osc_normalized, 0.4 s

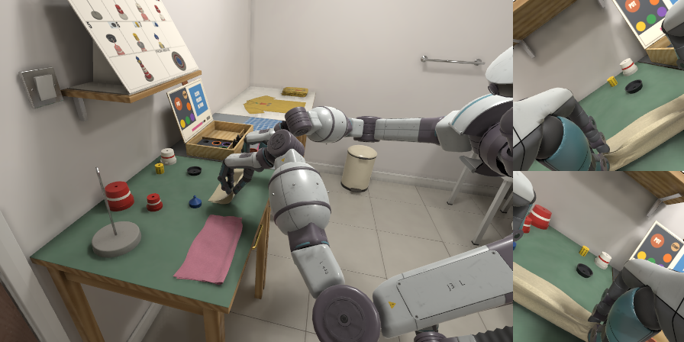R 847 -240 859, 27 -2 -96, 96 -4 27, 0, tips 21 45 154, 29 63 155, 6 60 154. L 857 -45 860, 28 -1 -96, -96 4 -28, 0, tips 21 -44 154, 31 -63 155, 6 -62 155. Base. Camera 611 691 1359, 19 -85 -49, -97 -24 3

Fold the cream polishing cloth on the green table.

[-0.291, 0.016, -0.170, -0.003, -0.154, -0.001, 1.00, 0.000, 0.000, 0.000, 0.000, 0.000, 0.000, 0.000, 0.000, 0.000, -0.290, 0.012, -0.172, -0.008, -0.156, 0.000, 0.99, 0.000, 0.000, 0.000, 0.000, 0.000, 0.000, 0.000, 0.000, 0.000, 0.000, 0.000, 0.000]
